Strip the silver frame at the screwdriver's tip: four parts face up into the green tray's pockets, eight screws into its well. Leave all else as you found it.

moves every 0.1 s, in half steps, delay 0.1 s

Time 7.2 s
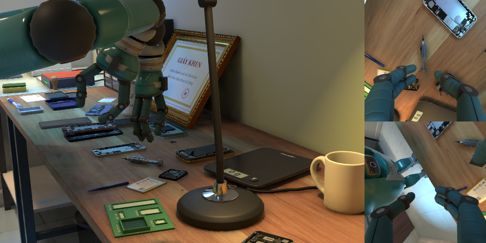C514 R450559509447584508583553486040t500471646i512528646m488528646e456512435 L481577532500600500545500589035t500527646i512474647m488474647e419515575

R498496490504536510500 L505502493
R498496490503534508500
R498496488503534508500 L500500500
R498496488506536509500
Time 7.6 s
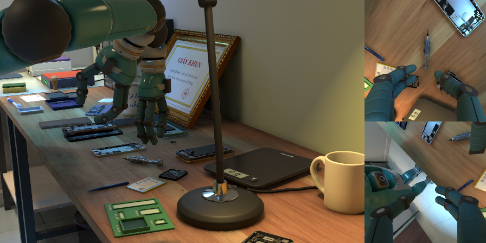C514 R450558507446581524574559467040t500471646i512528646m488528646e449511427 L482578530500600500540500591035t500527646i512474647m488474647e419518569

R498496488506536509500
R500496488505536507500
R498498488505534507500
R498498488507534507500
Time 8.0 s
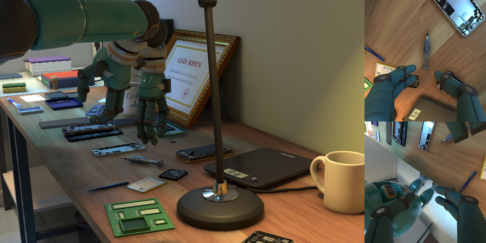C514 R449557505451576543557565450040t500471646i512528646m488528646e436508418 L482577530501600500540500591035t500527646i512474647m488474647e419517570

R498498488507536505500
R498496488507536505500e442494469
R496496490507532505500
R497496494505520503500
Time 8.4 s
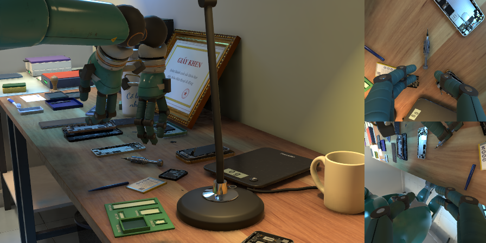C514 R449556503461571558540570441040t500471646i512528646m488528646e424507411 L482577530501600500541500591035t500527646i512474647m488474647e419517570

hold
hold
hold
L494522503
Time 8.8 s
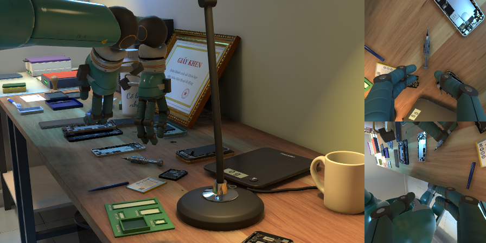C514 R449556503463571560537571440040t500471646i512528646m488528646e423506411 L482577530500600500541500591035t500527646i512474647m488474647e419517570

L489544506500502502500
L489552508
L491544506500502500500
L494538503
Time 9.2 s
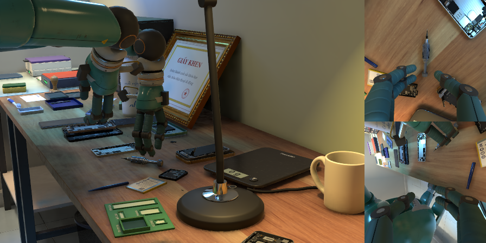C514 R449556503463571560538571440040t500471646i512528646m488528646e423506411 L480587531500600500542500591035t500527646i512474647m488474647e420520574

L498530502
L500526500
L500522500
L500514500
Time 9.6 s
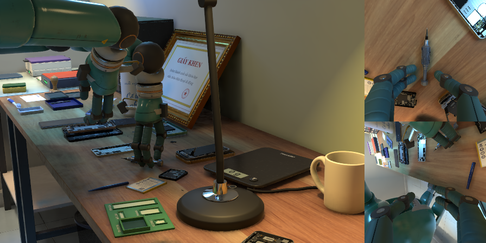C514 R449556503463571560538571440040t500471646i512528646m488528646e423506411 L480593532500600500542500591035t500526646i512474647m488474647e420523574

Lt500496500i500504500m500504500
R502502500 Lt500495500i500505500m500505500
hold
Lt500495500i500505500m500505500
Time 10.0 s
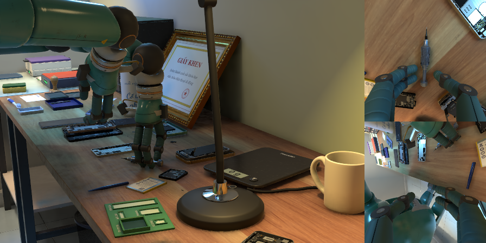C514 R449556503463571560538571440040t500471646i512528646m488528646e423506411 L480593532500600500542499591030t500525646i512478647m488477646e420523575

Lt500494500i500505500m500505500
Li500505500m500505500
Lt500494500i500505500m500505500
Lt500494499i500505500m500505500
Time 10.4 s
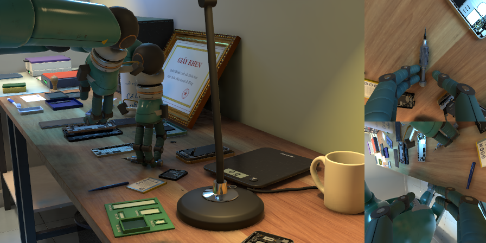C514 R449556503463571560538571440040t500471646i512528646m488528646e423506411 L481592532501600501541499591022t500522646i512483647m488483647e420523575

Lt500493499i500505500m500505500
Li500505500m500505500
Lt500495500i500505500m500505500
L498508498t500495500i500505500m500505500
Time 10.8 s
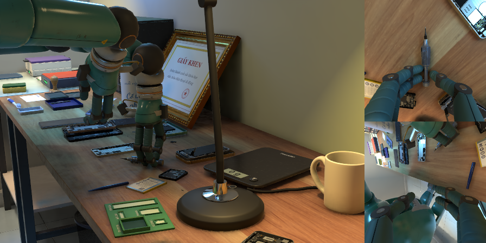C514 R449556502463571560538571440040t500471646i512528646m488528646e423506411 L480593532500600501542499591012t500517645i512488647m488488646e420523574

Li500505500m500505500
Lt500495500i500505500m500505500
Lt500500499i500501500m500505500
Lt500496498i500503498m500502498
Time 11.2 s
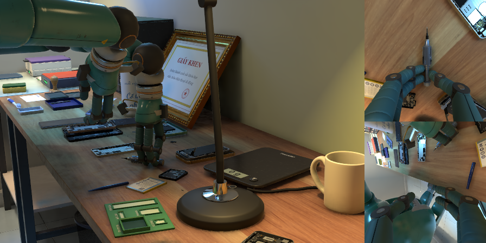C514 R449556502463571560538571440040t500471646i512528646m488528646e423506411 L480592532501600500542499591006t500515646i512491647m488492647e420523575

Lt500491496i500506497m500504497
Lt500487495i500507497m500506497
hold
Lt500490496i500507497
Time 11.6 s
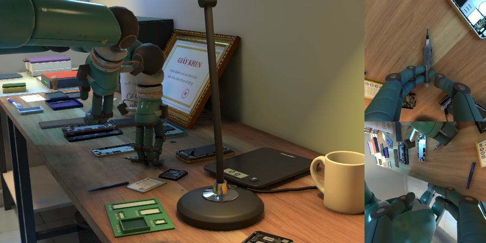C514 R449556503463571560538571440040t500471646i512528646m488528646e423506411 L480593532500600500542499591004t500514645i512492646m488493646e420523575

hold
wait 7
L498490498
L498472498
L502452500
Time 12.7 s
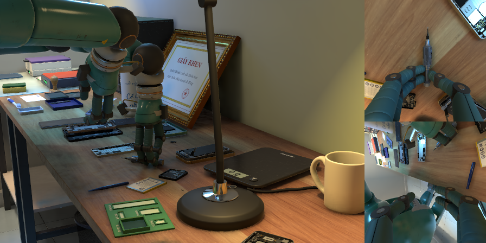C514 R449556502462571560538571440040t500471646i512528646m488528646e423506411 L480591532500600500542500591004t500513645i512492646m488493646e420522575

L500444500
L500434500
L500428500
L502430500
